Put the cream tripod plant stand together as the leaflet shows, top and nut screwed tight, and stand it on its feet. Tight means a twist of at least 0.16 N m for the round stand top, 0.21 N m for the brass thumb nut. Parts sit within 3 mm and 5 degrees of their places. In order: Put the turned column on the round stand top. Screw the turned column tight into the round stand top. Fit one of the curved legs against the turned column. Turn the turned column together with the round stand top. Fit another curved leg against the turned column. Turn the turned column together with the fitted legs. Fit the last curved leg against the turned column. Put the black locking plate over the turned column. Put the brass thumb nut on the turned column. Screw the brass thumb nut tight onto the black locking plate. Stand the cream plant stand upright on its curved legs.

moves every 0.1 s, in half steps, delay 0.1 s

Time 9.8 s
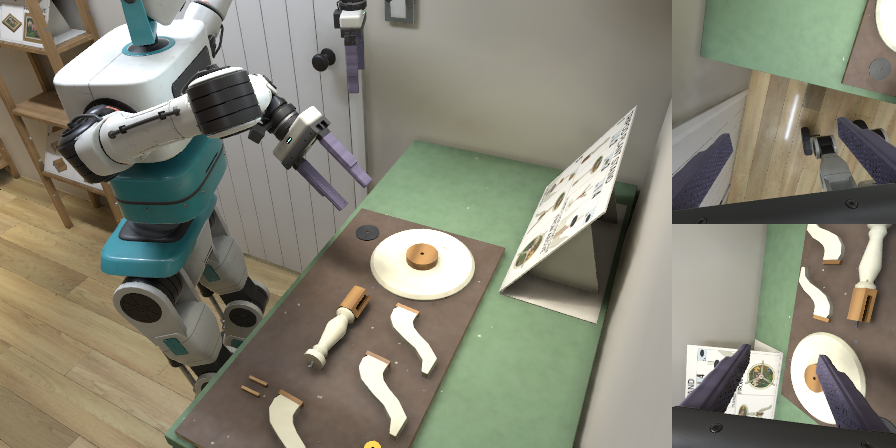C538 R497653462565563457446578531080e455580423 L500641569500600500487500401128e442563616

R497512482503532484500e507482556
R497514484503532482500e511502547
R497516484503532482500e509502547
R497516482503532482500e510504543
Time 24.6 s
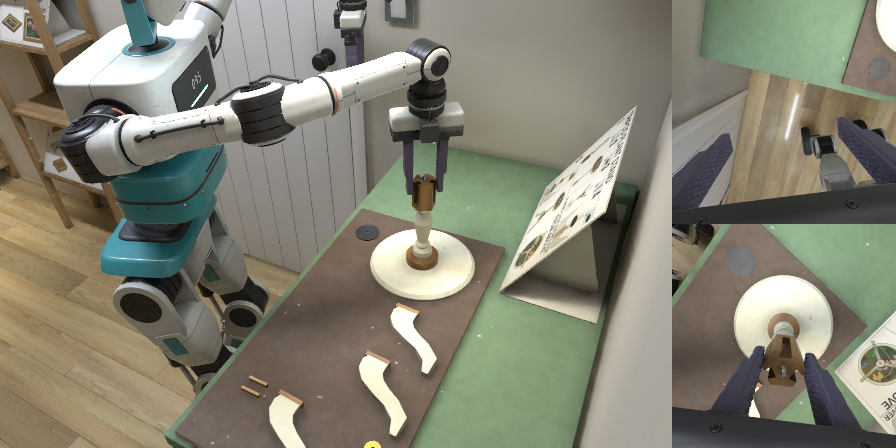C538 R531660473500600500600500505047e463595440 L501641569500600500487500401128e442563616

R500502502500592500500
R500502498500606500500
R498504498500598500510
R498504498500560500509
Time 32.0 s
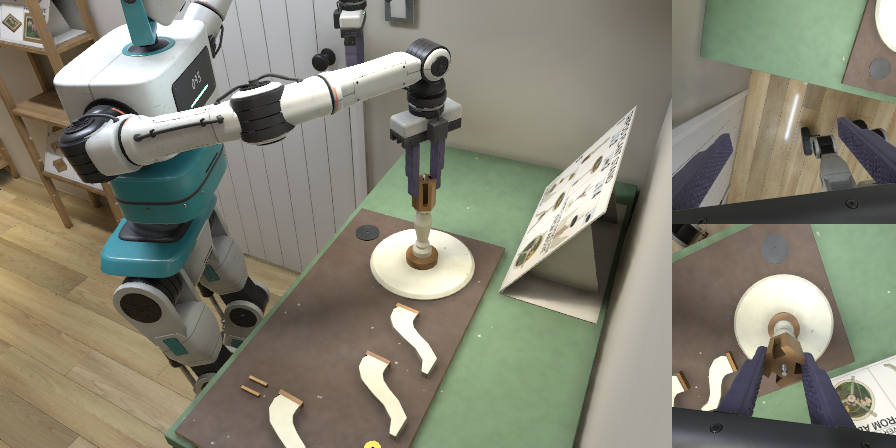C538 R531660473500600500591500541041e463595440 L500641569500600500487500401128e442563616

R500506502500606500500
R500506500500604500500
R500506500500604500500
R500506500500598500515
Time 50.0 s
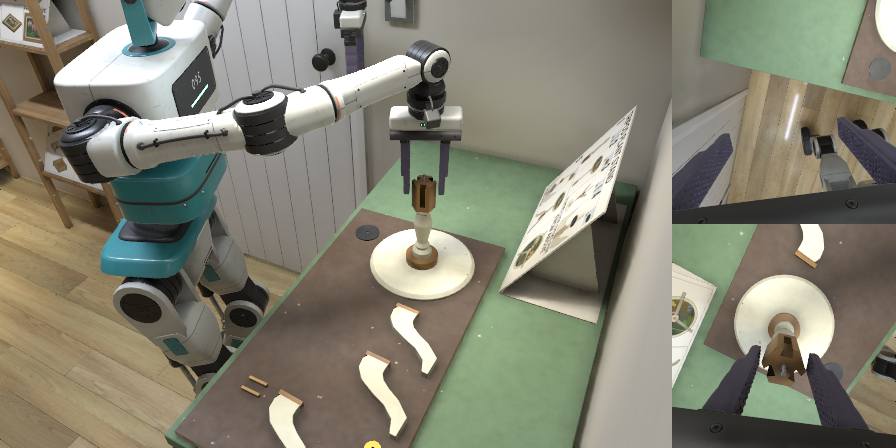C538 R531660473500600500400500505056e464599439 L500641569500600500487500401128e442563616

R500500500500396500500
R500500500500396500500
R500500500500396500500
R500500500500396500500
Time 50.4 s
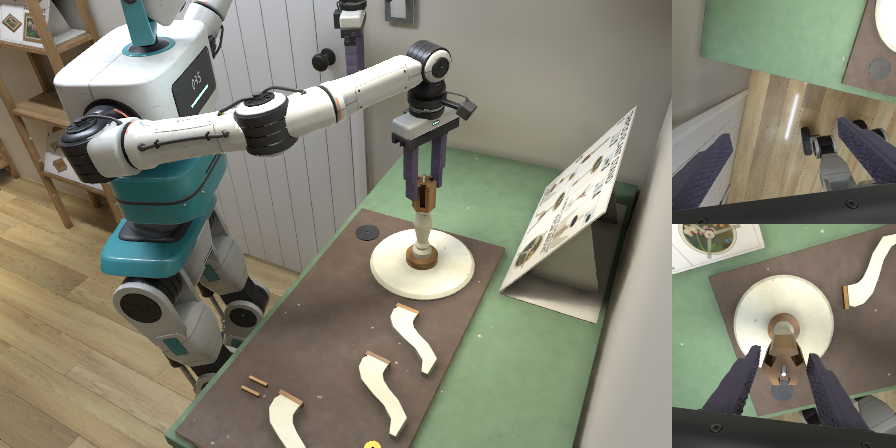C538 R531660473500600500427500432056e464599439 L500641569500600500487500401128e442563616

R500500500500404500500
R500500500500442500500
R500500500500480500500
hold
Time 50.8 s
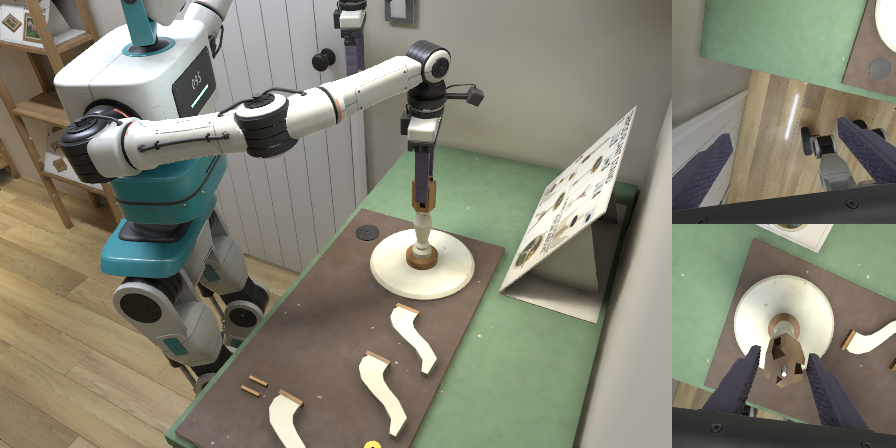C538 R531660473500600500475500403056e464600439 L500641569500600500487500401128e442563616

R500500500500500500460
R500498500500502500460
R500498500500502500460
hold
hold
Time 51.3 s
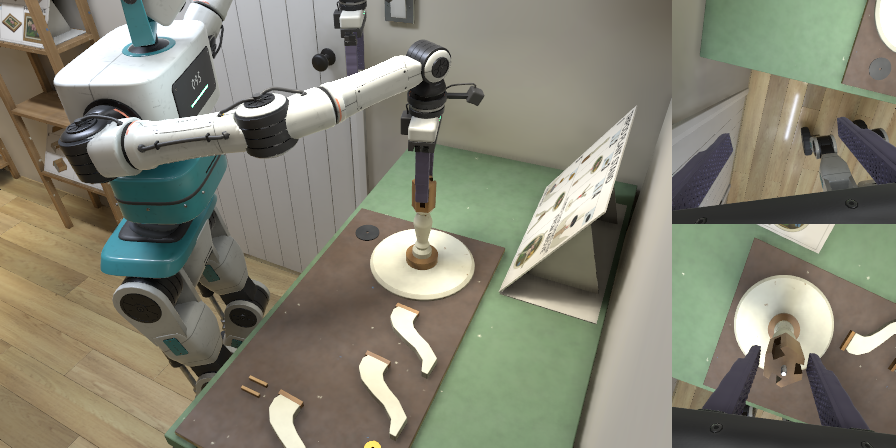C538 R531660473500600500475500403056e464600439 L500641569500600500487500401128e442563616

R500500500500500500460
R500500500500500500490
R500500500500500500490
R500500500500500500490
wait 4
R500502500500544500500e500490502
R500504500500588500500
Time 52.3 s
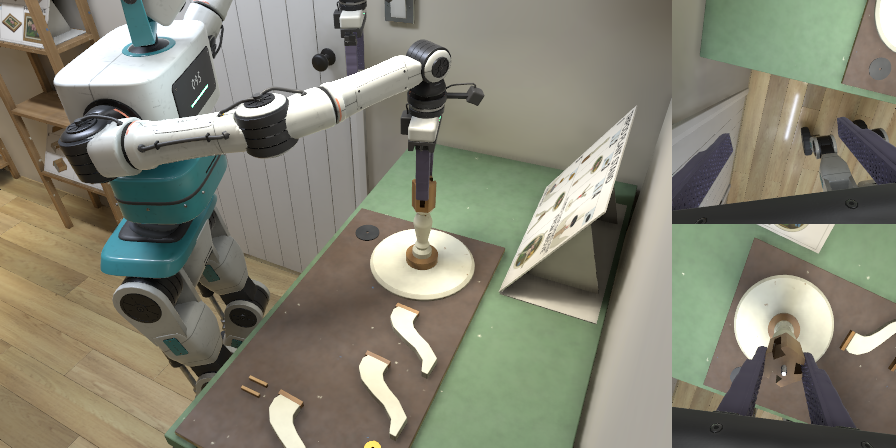C538 R531660473500600500475500403041e464600439 L500641569500600500487500401128e442563616

R500504500500602500500
R500506500500604500500
R500506500500604500500
R500506500500602500500
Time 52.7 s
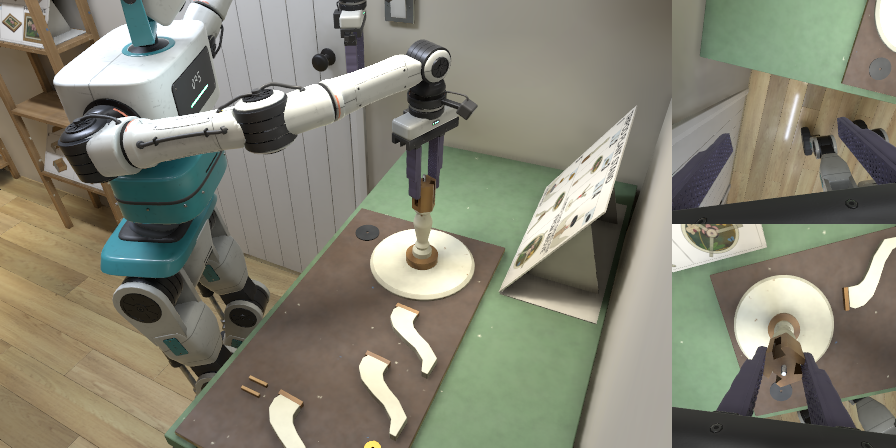C538 R531660473500600500416500446041e464598439 L500641569500600500487500401128e442563616

R500506500500602500500
R500506500500604500500
R500506500500604500500
R500506500500602500500
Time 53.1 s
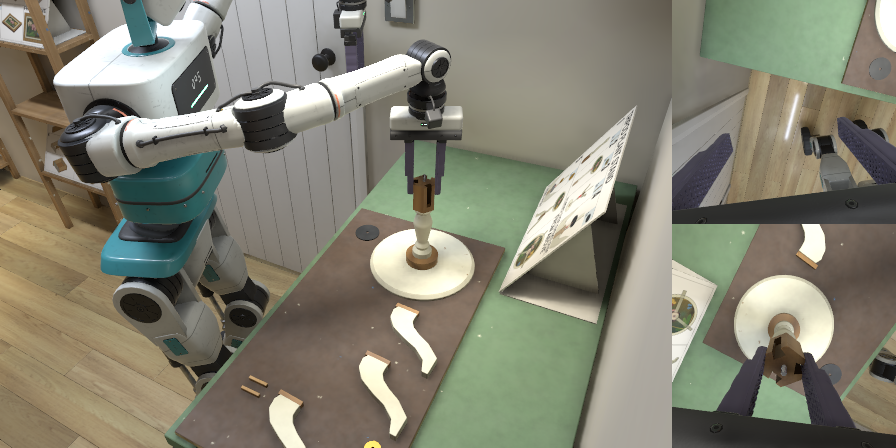C538 R531660473500600500403500523041e464598439 L500641569500600500487500401128e442563616

R500506500500602500500
R500506500500602500500
R500506500500604500500
R500506500500604500500
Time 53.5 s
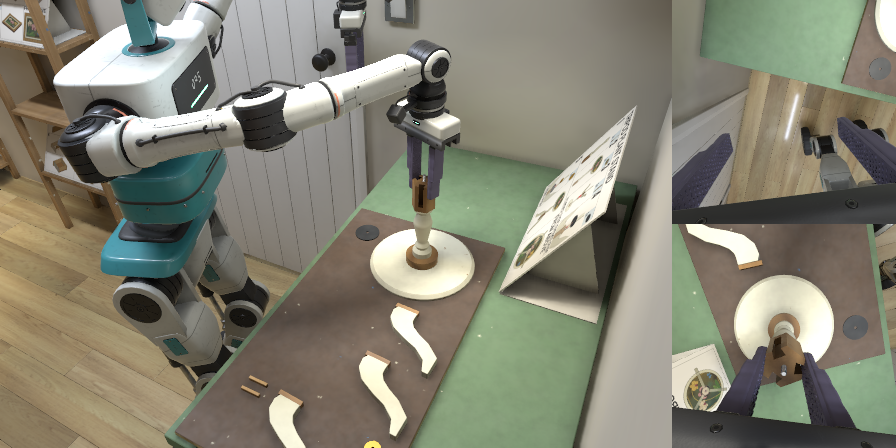C538 R531660473500600500449500586041e464597440 L500641569500600500487500401128e442563616

R500506500500602500500
R500506500500602500500
R500506500500604500500
R500506500500604500500
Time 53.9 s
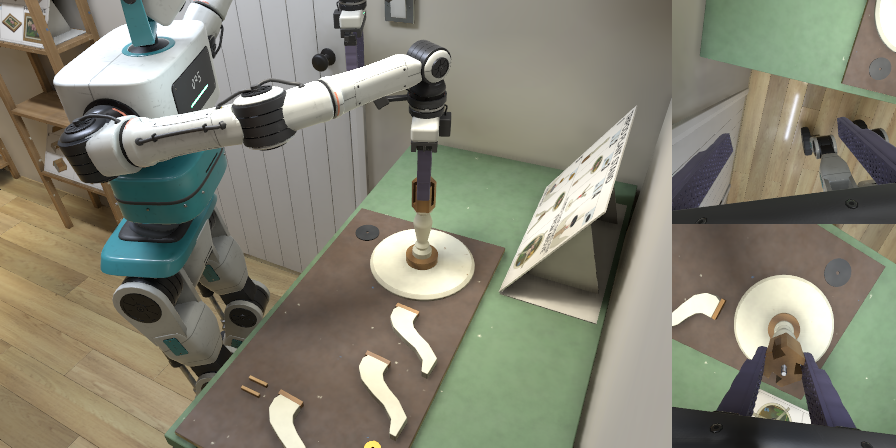C538 R531660473500600500527500596041e464597440 L500641569500600500487500401128e442563616

R500506500500602500500
R500506500500602500500
R500506500500602500500
R500506500500604500500
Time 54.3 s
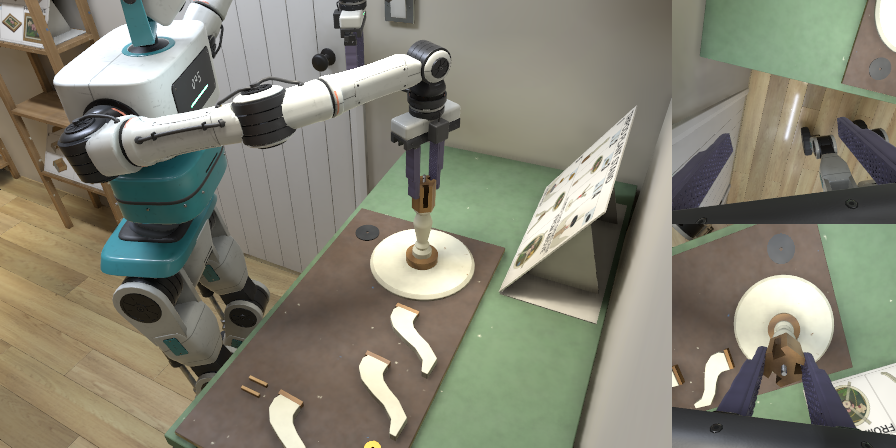C538 R531660473500600500588500547041e464596440 L500641569500600500487500401128e442563616

R500506500500604500500
R500506500500602500500
R500506500500602500500
R500506500500596500515
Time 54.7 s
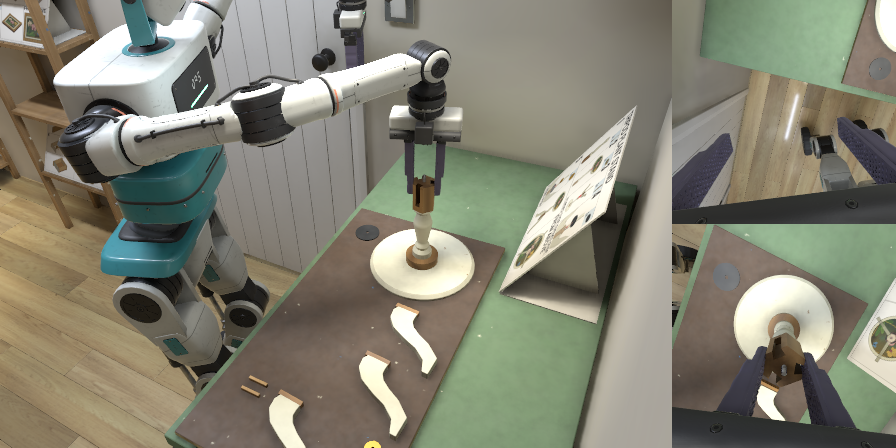C538 R531661473500600500595500469041e464595440 L500641569500600500487500401128e442563616

R500506500500558500500
R500506500500518500500
hold
hold
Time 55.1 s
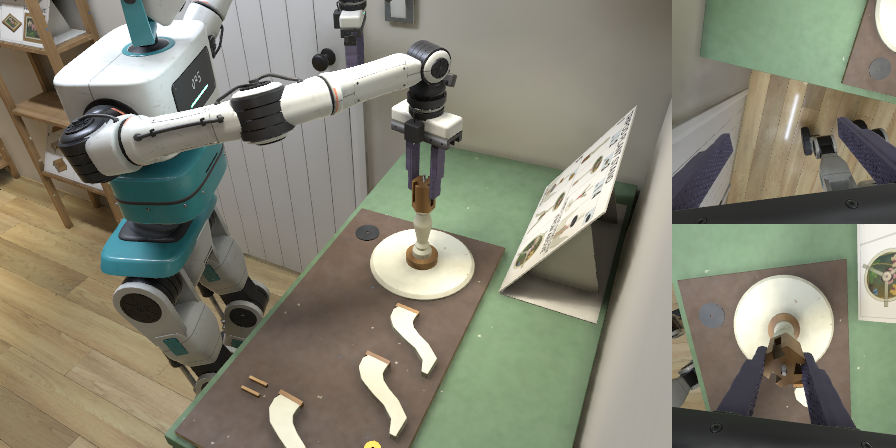C538 R531661473500600500571500430042e463595440 L500641569500600500487500401128e442563616

hold
R500500500500492500500
R500500500500456500500
R500500500500416500500e500498500
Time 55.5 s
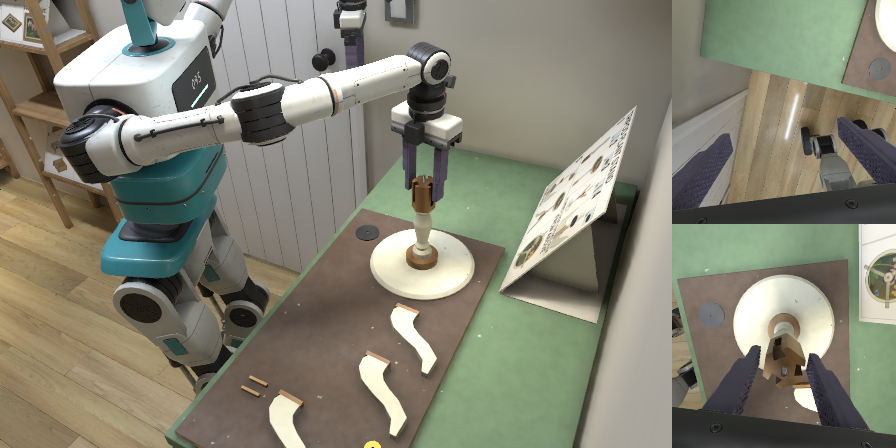C538 R531661473500600500573500432056e463595440 L500641569500600500487500401128e442563616

R500500500500398500500
R500500500500396500500
R500500500500396500500
R500500500500396498500
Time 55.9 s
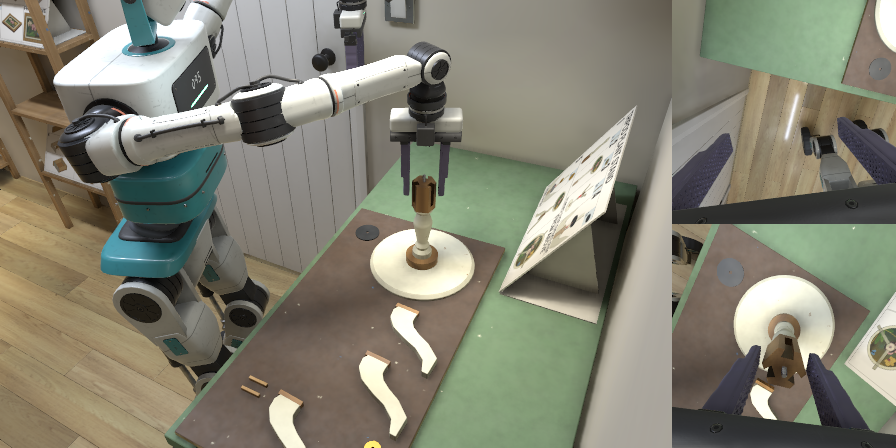C538 R530661474500600500600500497056e464596440 L500641569500600500487500401128e442563616

R500500500500396498500
R502500500500396500500
R500500502500396500500
R500500500500396500500
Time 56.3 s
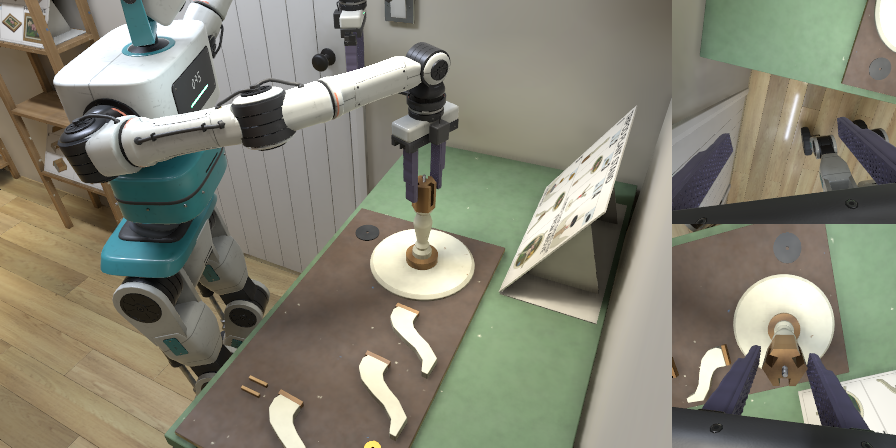C538 R531661473500600500572500570056e464597439 L500641569500600500487500401128e442563616

R500500498500396500500
R500500500500396500500
R500500500500396500500
R500498500500396500500
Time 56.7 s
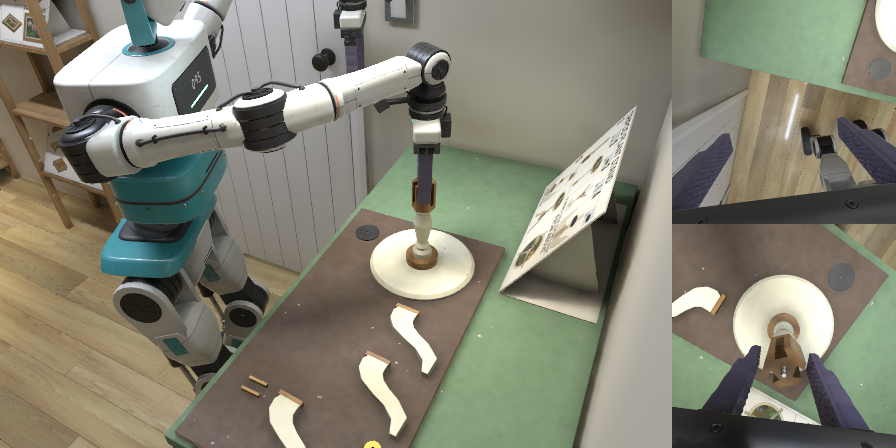C538 R531661473500600500499500600056e464598439 L500641569500600500487500401128e442563616

R500498502500396500500
R500500500500396500500
R500500500500396500500
R500500500500398500500
